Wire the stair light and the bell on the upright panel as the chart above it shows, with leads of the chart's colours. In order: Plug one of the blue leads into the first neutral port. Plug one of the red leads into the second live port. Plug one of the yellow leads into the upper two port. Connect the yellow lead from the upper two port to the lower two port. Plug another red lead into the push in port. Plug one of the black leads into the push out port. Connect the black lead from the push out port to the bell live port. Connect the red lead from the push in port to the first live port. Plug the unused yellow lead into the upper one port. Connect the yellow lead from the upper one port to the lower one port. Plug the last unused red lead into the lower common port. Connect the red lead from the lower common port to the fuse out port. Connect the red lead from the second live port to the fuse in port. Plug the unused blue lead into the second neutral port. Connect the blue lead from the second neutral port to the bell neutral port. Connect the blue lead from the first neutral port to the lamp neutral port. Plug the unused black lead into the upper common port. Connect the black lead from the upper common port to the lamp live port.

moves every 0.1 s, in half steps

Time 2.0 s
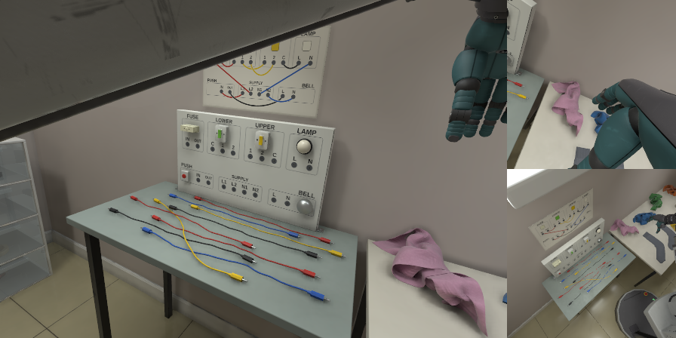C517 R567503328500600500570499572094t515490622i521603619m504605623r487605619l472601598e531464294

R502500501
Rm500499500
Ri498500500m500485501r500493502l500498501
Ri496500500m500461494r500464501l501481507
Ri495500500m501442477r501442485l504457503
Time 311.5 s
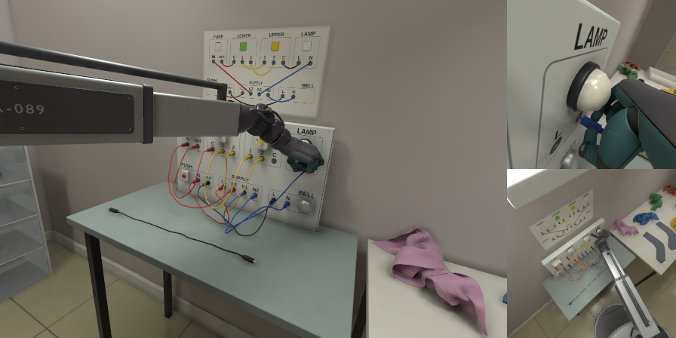C517 R544550422530589534594480471000t517536604i519561605m507533571r492529565l482531558e485512392

R501502496i499500500r500500499l501500500
R499502490t501498500i500501500
R496504485t500498499
R495506481t500502499i500498499m499504516r499502513l499502513
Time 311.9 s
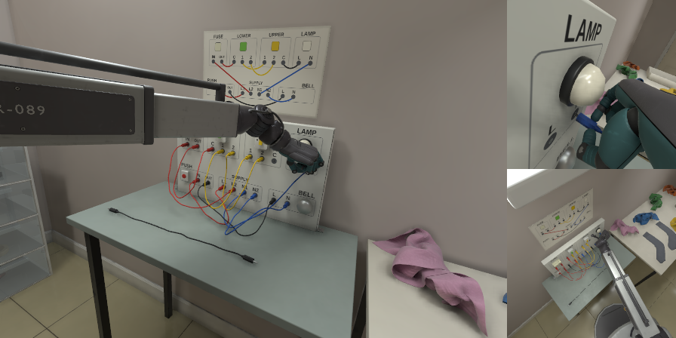C517 R543551420530589534594480471000t517533603i519562605m507533571r493529565l483530557e484513390

R495506483t501506498i501494497m500502513r499502511l500501511
R498504486t501509497i501492496m500501506r499501504l501501506
R500502494t500499501i500499500m500502505r499501504l500501505
Rt500500501i500499500l500501503
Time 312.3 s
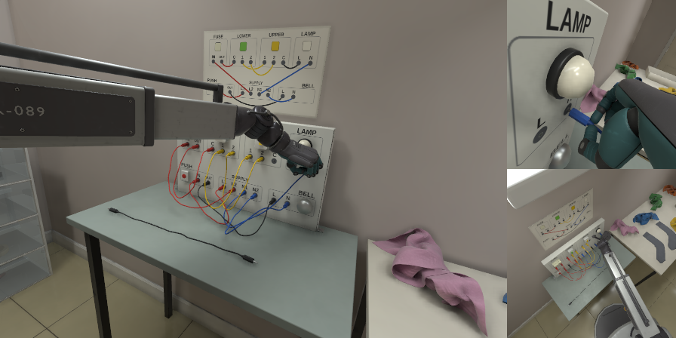C517 R543551417530589534594480471000t518537603i519557603m507535583r491531575l482531568e483513387

Rt500504498i501495498m500500501r500500499l500500501
R502500501t501510495i502491495m500498496r500499496l502499496
Rt501511494i502490494
Rt501511494i502490494m500498496r500499496l502500496
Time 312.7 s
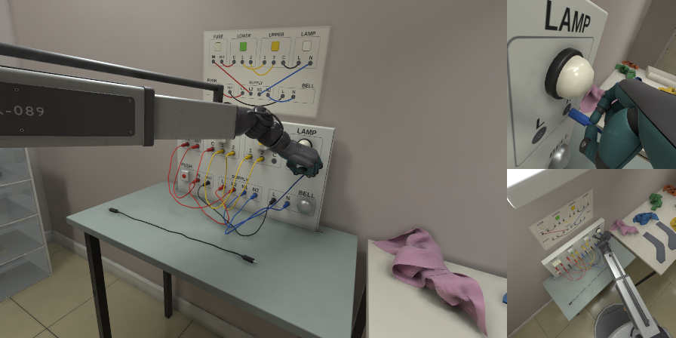C517 R543551417530589534594480471000t518539603i520555602m507534581r492530574l483530565e483514387

R501500504t501512493i501490493m500499496r500499496l501500496
Ri502490493m500499496r500499496l501500496
R502500508t502510495i502492495m500499496r500499496l501500496
R503502512m500499496r500499496
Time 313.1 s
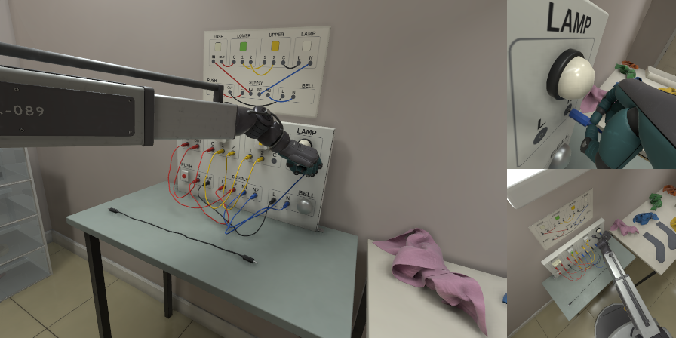C517 R543551417530589534594480471000t517540603i520554602m507532577r492529569l484531560e483513388

R504502513m500499496r500499496
R505502517
R507502519t502511493i502491494m500500497r500500497
R508502521500498500500
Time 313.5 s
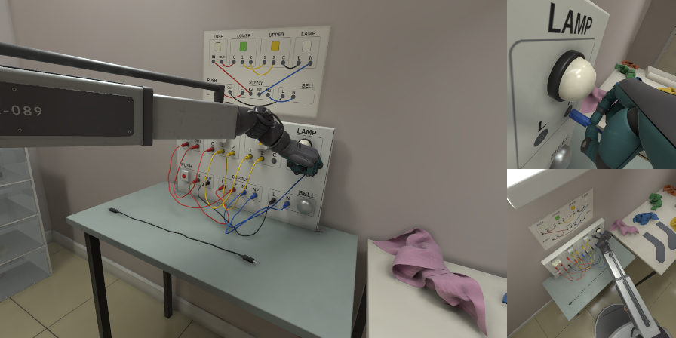C517 R543551418530589534593480471000t517540603i520554602m507532573r492528567l484531558e484514389

R507502523t502512493i502490494m500501498l500500499
R507502525
Ri502490494m500500498r500500497
hold
hold
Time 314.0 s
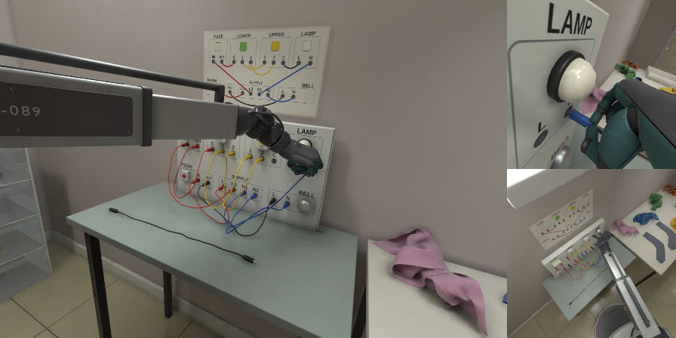C517 R543551418530589534593480471000t517540603i520554602m507532570r492528565l483531557e484514389

R505500526
hold
R505500524
R503500518
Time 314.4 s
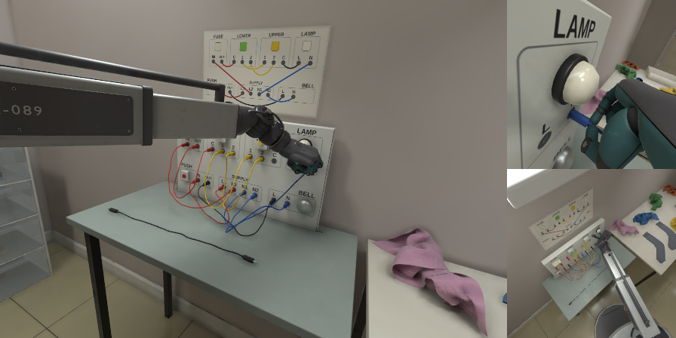C517 R543551419530589534593480471000t517540603i520554602m507532570r492528565l483531557e484513389

hold
hold
hold
R498502509500500500500t502510494i502491495m500500501r500501499l500500501
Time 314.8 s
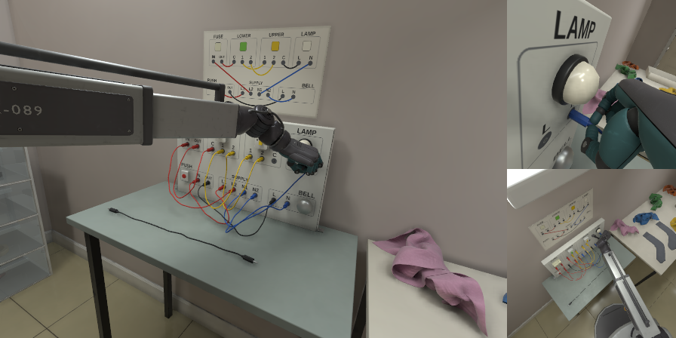C517 R543550419530589534593480471000t517540603i520554602m507532570r492528565l483531557e484513389

R496502499t501503498i500499499m500500505r500501504l501499504
R495502497t501494501i499508502m500502509r499501506l500501508
R496500495t500491501i498511502m500502510r499502511l499502512
R495496491t499489502i498510502
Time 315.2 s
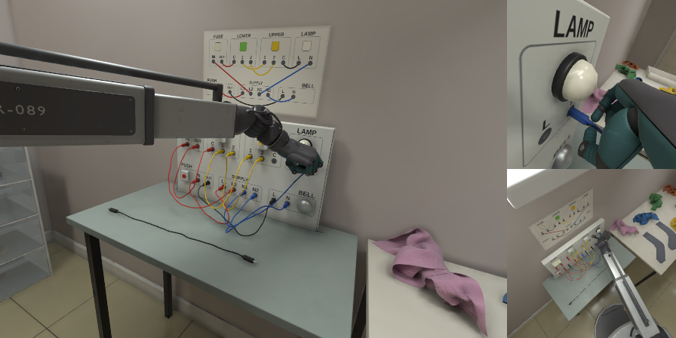C517 R542550418530589534593480471000t517534604i518563604m507534580r492530574l482531566e483513388

R492490486t500498501i500502501r500502506
R484486480499496502500t500498500i500501501m499501503
R476482476499492502500t501498499i500502500m499501503l500501502
R467484478499484502500i499503500
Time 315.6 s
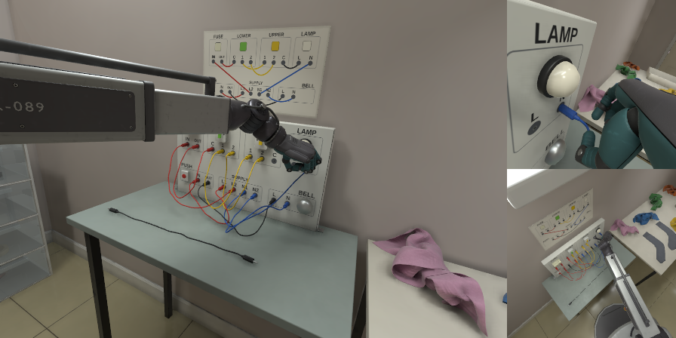C517 R538547414528589535595480475006t518530604i518566605m506535583r492532578l482532570e480510383

R455488482499474504500t500497500m500501503
R443490483498468507500m500501503
R435492485498466507500
R431496491498464507500
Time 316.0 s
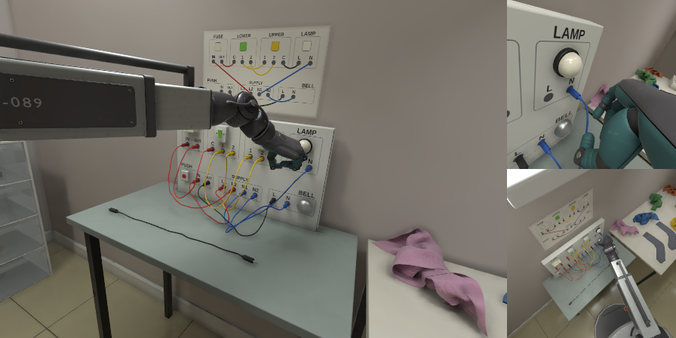C517 R524545410515591539599484499009t518528604i518567605m506536586r492532578l482533570e472507372

R426500496498462507500
R423504499498462507500
R419506500498462507500
R418508503498462509500
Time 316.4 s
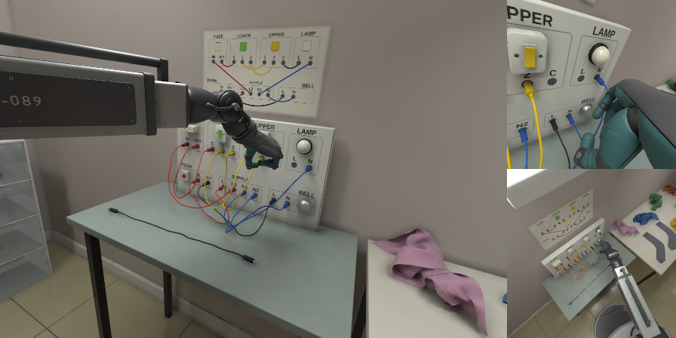C517 R506546410501592539596488527009t518528604i518567605m506536587r492532578l482533570e463506364

R419512507498464509500
R417514509496464509500
R416516513496462509500
R423518520498462509500
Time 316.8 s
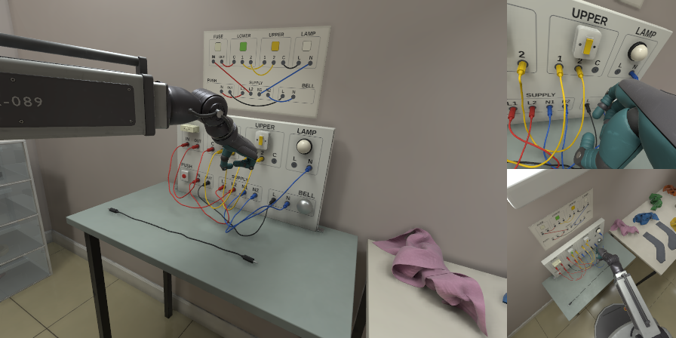C517 R487549412485593535585494552009t518528604i518567605m506536587r492532578l482533570e455506360

R429520527498462509500
R428522531496462509500
R424524532496462507500
R420528531498464507500
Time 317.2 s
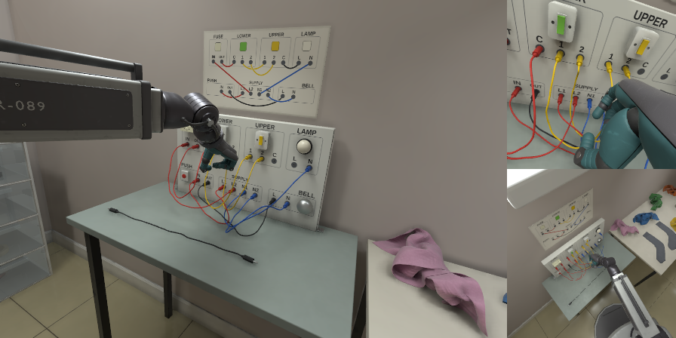C517 R470554418473592527568499574009t518528604i518567605m506536587r492532578l482533570e451509363

R415530529498464509500
R410532528496462509500
R408534526496462509500
R405536523498464509500
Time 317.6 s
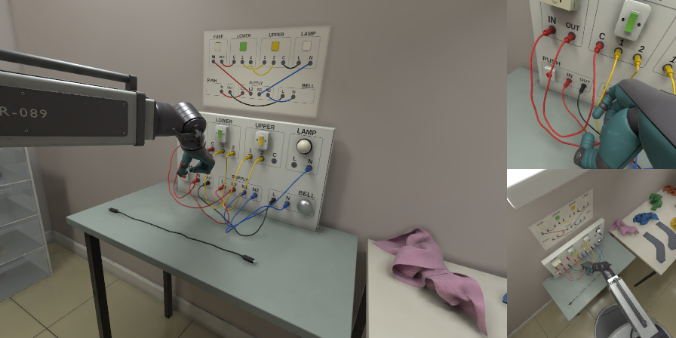C517 R449561423462591516545503589009t518528604i518567605m506536587r492532578l482533570e445514369

R405536519498466507500
R404538515498468507500
R406540512498470507500
R405544508496470507500
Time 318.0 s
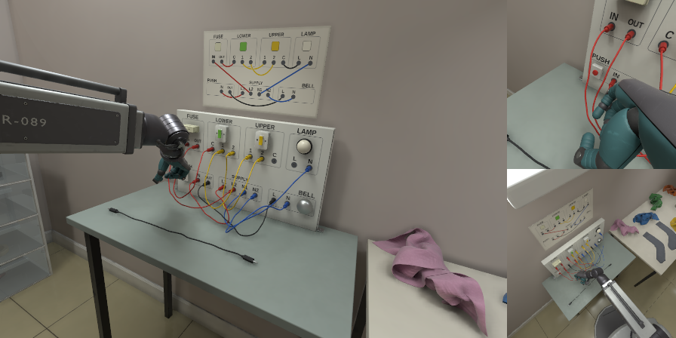C517 R428569426456590505523506597009t518528604i518567605m506536587r492532578l482533570e436520374

R407546508496472507500
R411550509498478507500
R413556510499484504500
R418560511
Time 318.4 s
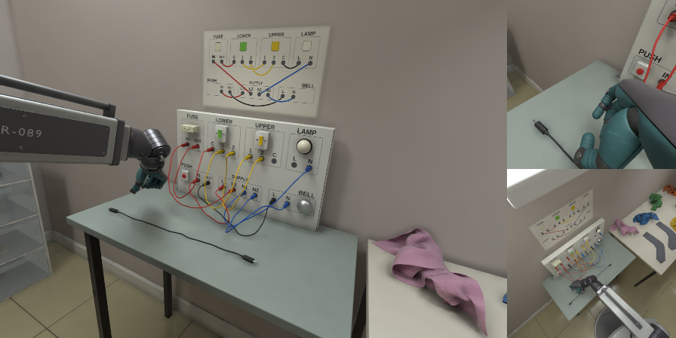C517 R408580428453588497508508599009t518528604i518567605m506536587r492532578l482533570e425529379

R426562511
R441558504
R456552500
R473542499
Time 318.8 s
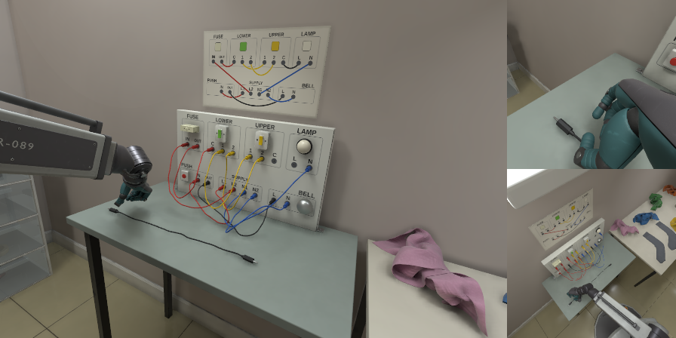C517 R396592429453588497508508599009t518528604i518567605m506536587r492532578l482533570e414539380

R486530502500498500500
R497516503
hold
hold
hold
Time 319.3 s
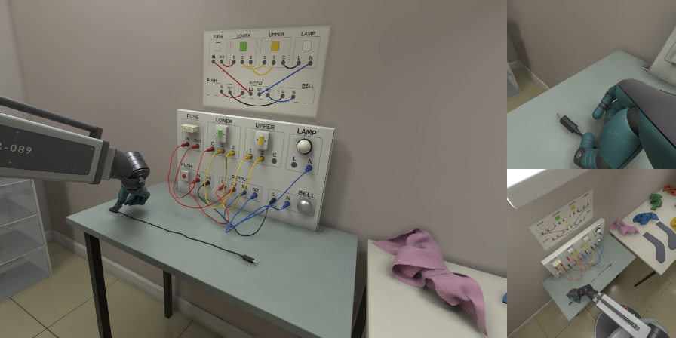C517 R394595429453588496507508599009t518528604i518567605m506536587r492532578l482533570e413542380

R494502500
R482504501499498502500
R474510503499496502500
R474516503
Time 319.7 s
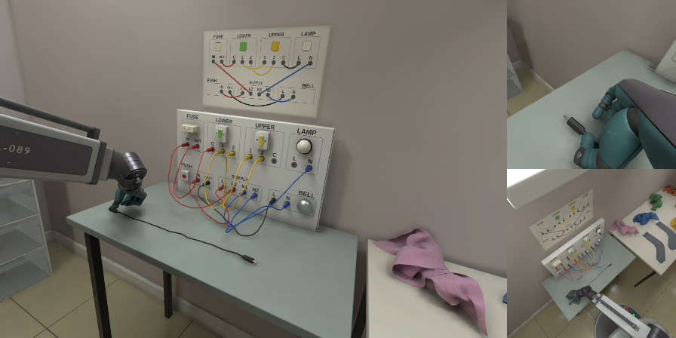C517 R390597429453588495505508600009t518528604i518567605m506536587r492532578l482533570e410543381

R478520504500498500500
R484522502
R492520500
R496516499
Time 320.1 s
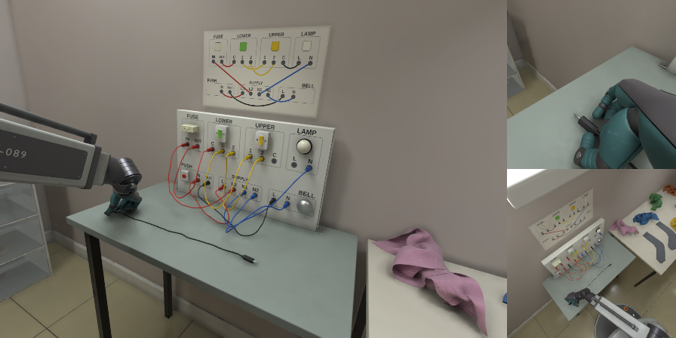C517 R386601430453588495504509600009t518528604i518567605m506536587r492532578l482533570e407547382

R498512501
R502512501t500502500i500499501
R502510499t500505500i500497501
R501510498
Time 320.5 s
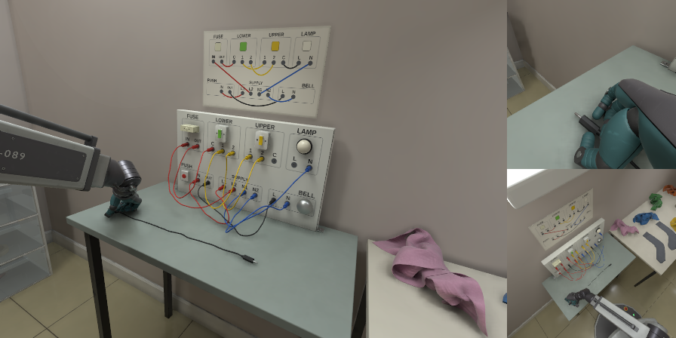C517 R386603430453588495505508600006t518530604i519564603m506536587r492532578l482533570e407548383

Rt500504500i500497502
Ri500498502
Rt500502500i500497502
Rt499503500i500497501
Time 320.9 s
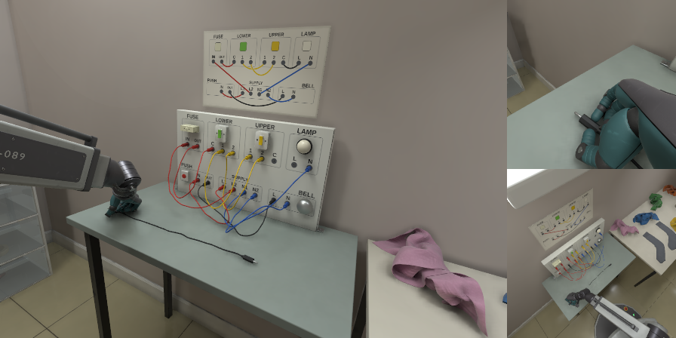C517 R386603430453588495505508600000t518533604i519560603m506536587r492532578l482533570e407549382

Rt500500499i500500501
Rt500504498i500498500m500499497r500499496l501499498
Rt500507496i501496498m500498496l502499496
Rm500498496r500499496
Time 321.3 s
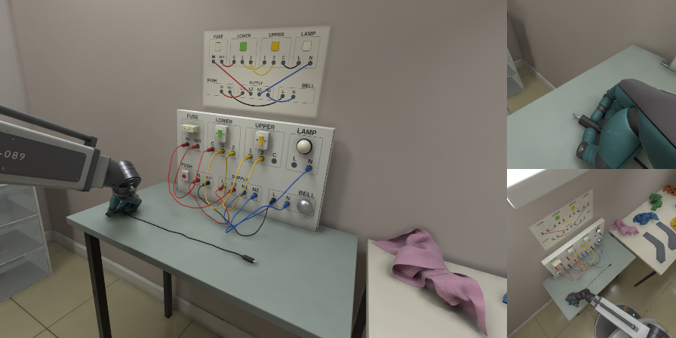C517 R386603430453588495505508600000t518535603i519558602m506535584r492531576l482532569e407549382

Rt500508497i501493497m500498496r500499496l502499496
Rm501498496r500499496l501499496
Rm501499496r500499496
R502500499m500499496r500499496l501499496
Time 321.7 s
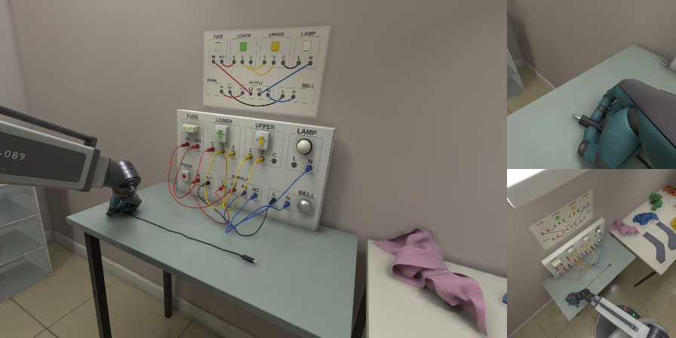C517 R386603430453588495505508600000t518536603i519558602m507533580r492530573l483531563e407549382

R502496499500500500500t501506497m500499496r500499496l501500496
R502490499m500499496r500499496l501500496
R502480499t501503498i501494497m500499496r500499496
R504470501t500501499i500496498m500500496r500499496l500500498
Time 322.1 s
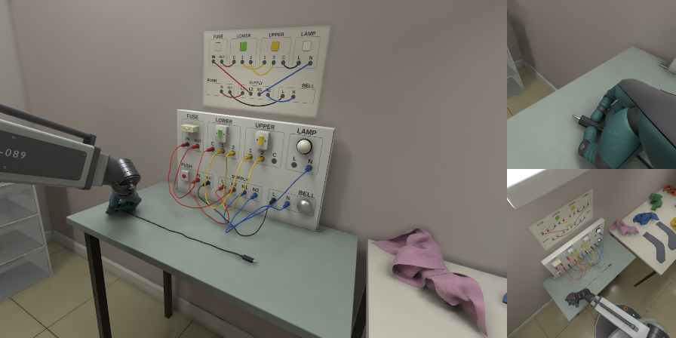C517 R386601430453588495505508600000t518536604i519559603m507532575r492529568l484531559e407547382

R509458502i501496498l500501500
R517444508499504502500m500501499r500501498
R529432513498508507500l500500502
R545424512495512512500i501495498m500501501
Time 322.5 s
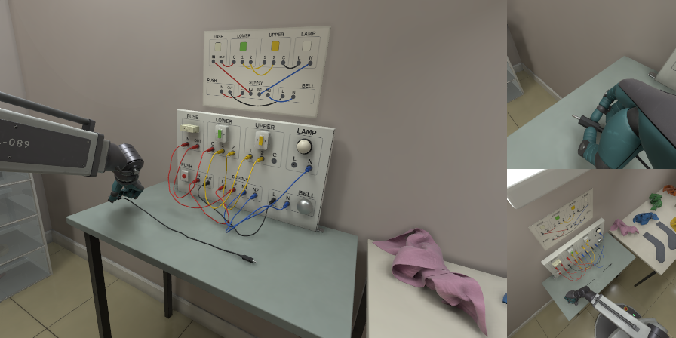C517 R389589432451587496507509599000t518536604i519559604m507532573r492529567l483531558e409537383

R560418508492518515500r500500498
R575422499490522517500t501502499i501494497m500500499r500500497l501500500
R582430489490524517500t501503498i501493496m500500498
R588440479491524519500t501504498l501500499
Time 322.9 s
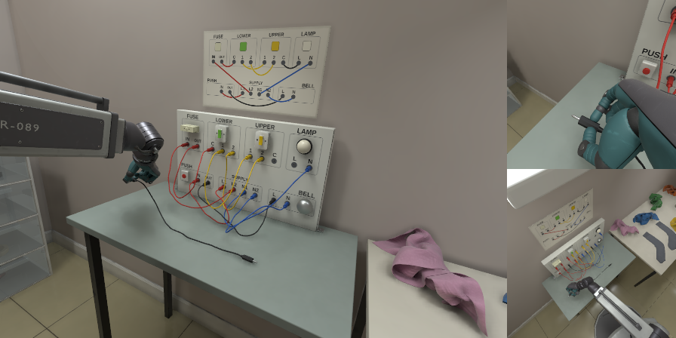C517 R404572431441581498521517596000t518536604i519559604m507533572r492529566l483531558e422525382

R592446472491524519500t500505497i501492495m500500498r499500497
R594454465489524520500t501506497
R594460459489526520500
R592464451489526520500r500500498
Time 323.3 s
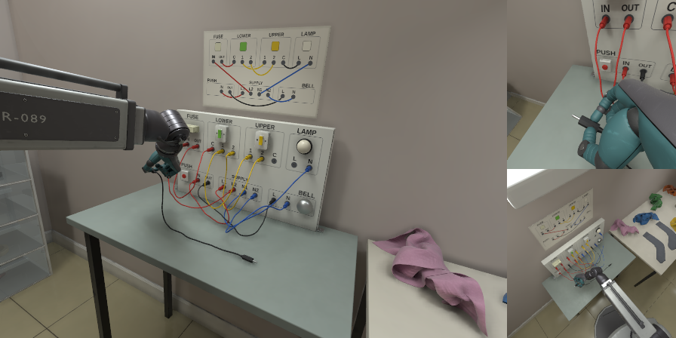C517 R423561424430571505536528589000t518536604i519558603m507533570r492529564l483531557e438518374

R588468446488526522500
R584472445488528522500
R582476445488530522500
R582480452488528522500
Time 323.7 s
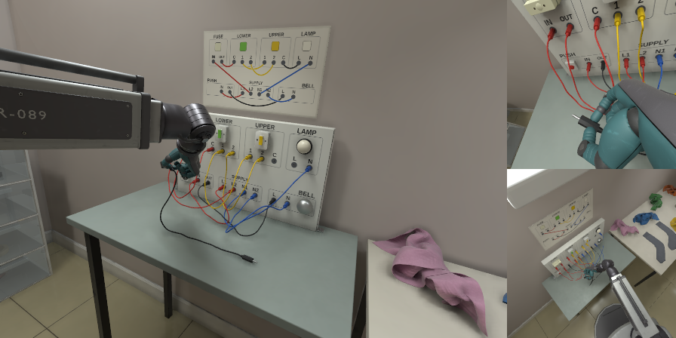C517 R441554412421560516548543577000t518536604i519558603m507533570r492529564l483531557e452514363

R583482462488528522500
R586486473488528522500
R588488481488528522500
R587490485488528522500
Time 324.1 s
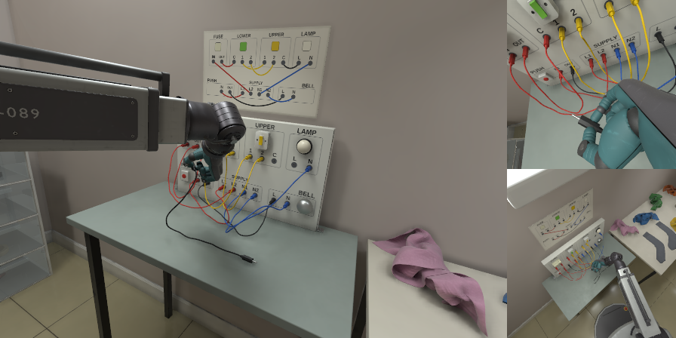C517 R459550406417548529554557561000t518536604i519558603m507533570r492529564l483531557e467512357

R584492488488528522500
R581494493488528522500t500505497m500500499
R579496498487530520500t500502499i501495497
R573498502487530520500t500501499i501496497m500500501
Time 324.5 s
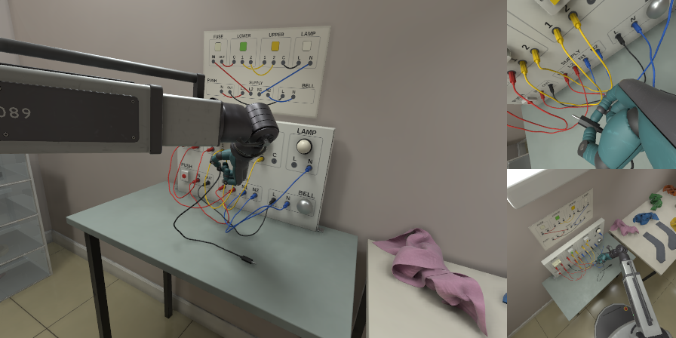C517 R477548405418537543555572543000t518536604i519558603m507533570r492529564l483531557e482511355

R570498505490528522500m500500502r499501499l501500502
R567500510490528522500t500503499i501494497
R563500515488530522500t500503498i501494496m500499500r500500499l500500501
R558502521487530520500t500504498i501493496m500500499
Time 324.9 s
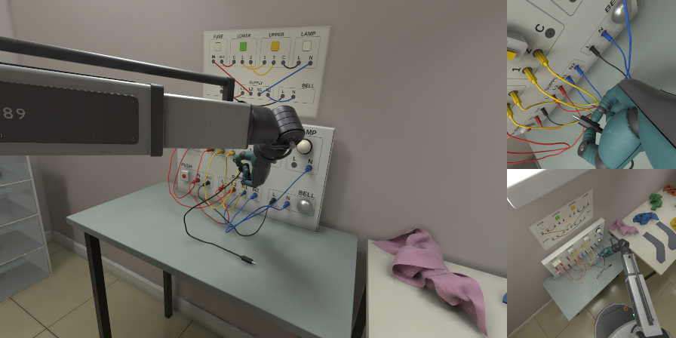C517 R492547408423528558549584525000t518535605i519558603m507533572r492529565l483531557e494512356

R553502526487528520500t501506497i502492496
R549504534490528522500t501506496i502492495l501501500
R546504539490530522500m500500499
R542504544488530522500
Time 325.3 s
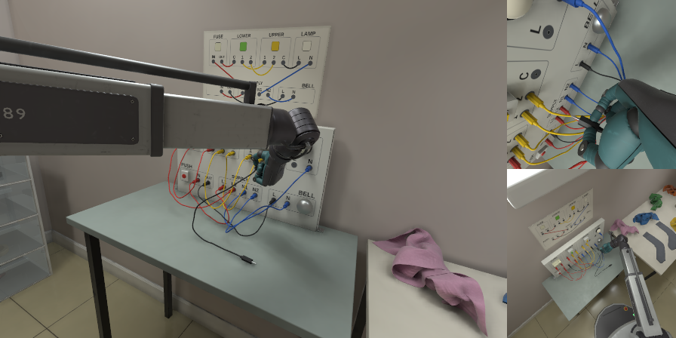C517 R503547415433521571538592507000t518536604i520558603m507533570r492529564l483531557e503512362

R535504548489526520500l501500500
R530504554493518512500
R528504554496512507500
R523502543
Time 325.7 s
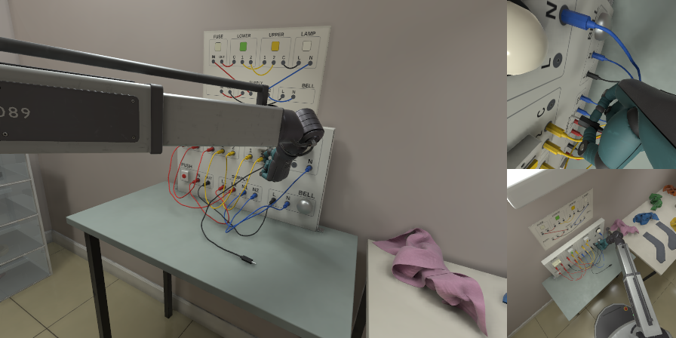C517 R511548427442519579527596497000t518536604i520558603m507532570r492529564l483531557e508513372

R515500531
R507500517t501503498i500495497r499500499
Rt501501499i500497498m500500501l501500501
Rm500500502l501500502
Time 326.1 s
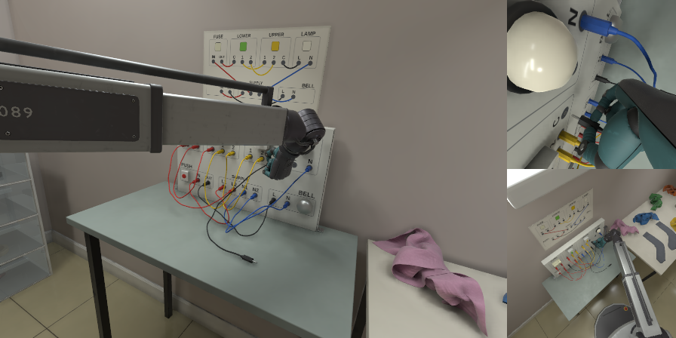C517 R512548431442519579527596497000t518536604i520558603m507532570r492529564l483531557e510513376

Ri500496498m500500503r500501500l501500503
Rr500501501
hold
hold
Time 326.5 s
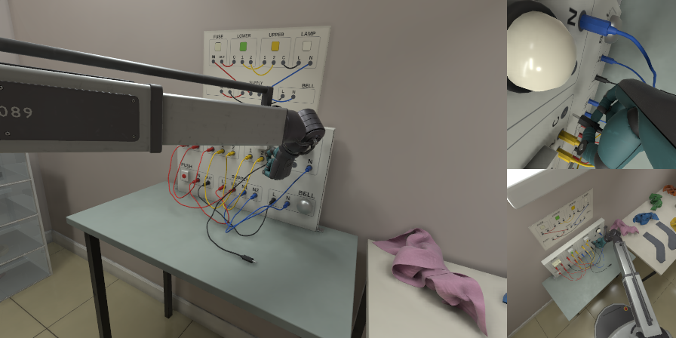C517 R512548431442519579527596497000t519535605i519559603m507532573r492530566l483531559e510513376

hold
R501500502
R502500506502500499500
R501500510
R503500510502500499500
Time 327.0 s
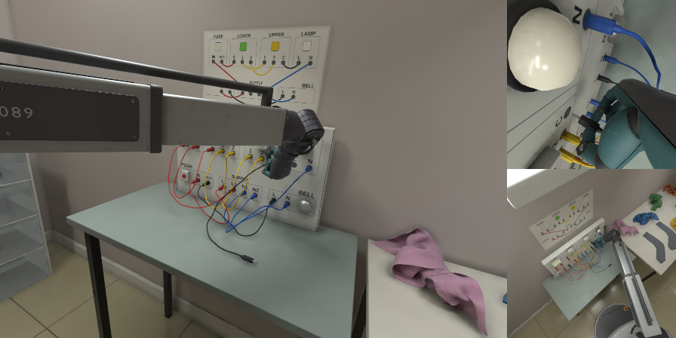C517 R512548433442519580528596498000t519535605i519559603m507532573r492530566l483531559e510513377

R505500509
R505500509
R504500507
R504500505
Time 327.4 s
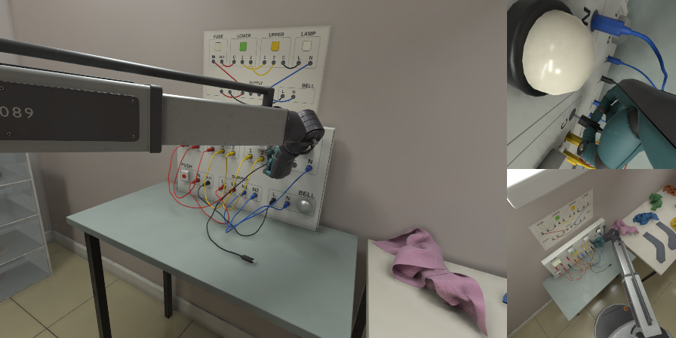C517 R513548434442518580528596498000t518535604i519559603m507532573r492530566l483531559e511513378

hold
hold
hold
R504500501t500504498i501494497m500500501l501500502
R507500502t500506497i501492496m500501500r499500498l501500500
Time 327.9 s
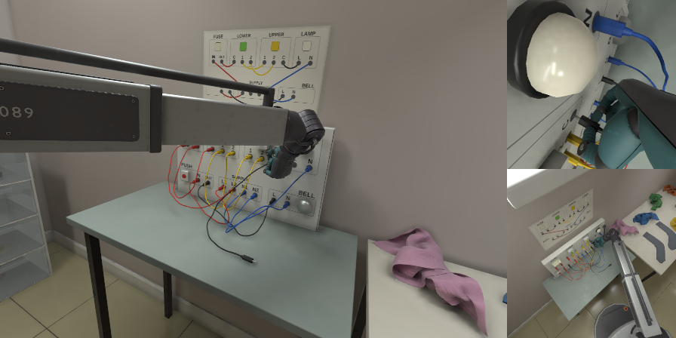C517 R514548434443518580528596498000t518536604i519558603m507532573r492530566l483531559e511513379

R509502508i502492495m500500499
R508502512t501508496i502491495m500500498r500499497l500500499
Rt502510495i502489494m500500498
R504500505t503512494i502488493
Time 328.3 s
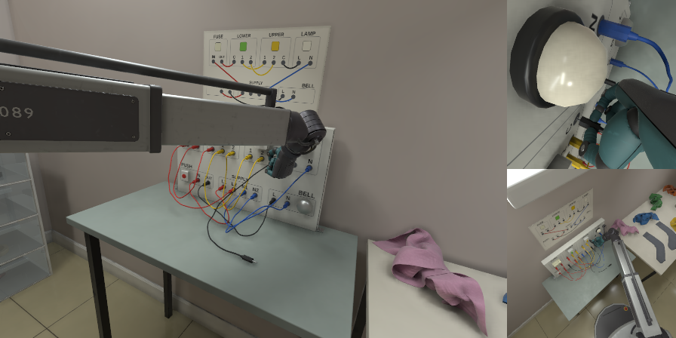C517 R515549436443518580528596498000t517536605i521557603m507533571r492529564l482531558e513513380

Rt503514492i501487492m500500499l501500500
Rt504516490i501486490
Rt504517489i503485489m500500499
Rt502510495i501491495
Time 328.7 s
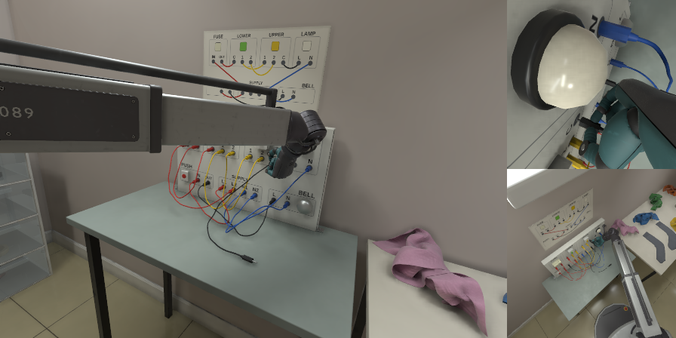C517 R515548436443518580528596498000t517536604i519557602m507533570r492529564l483531557e513513380

R502498506t500501500i501499500m500500501r499500500l500500501
Rt500499500i501501500m500500501r500500501l500500501
R501500504i501501500r500500501
R498502501t500498500r500500499
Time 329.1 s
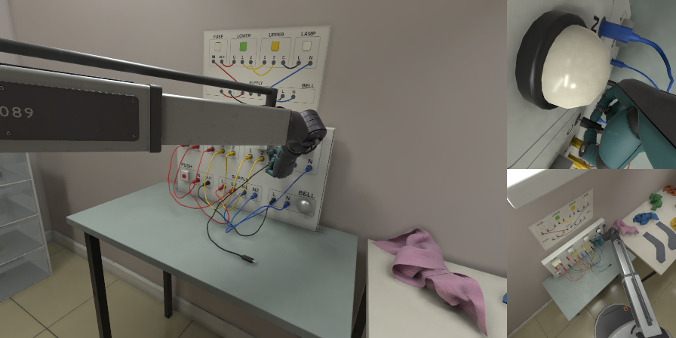C517 R515548436443518580528596498000t516535605i520559603m507533571r492529565l482530558e513513380

R495502497t500498500i500501500r500500499
R493502491t500497500
R489502484i500502500
R487502483t501504499i498501502m499504516r499503513l500502513
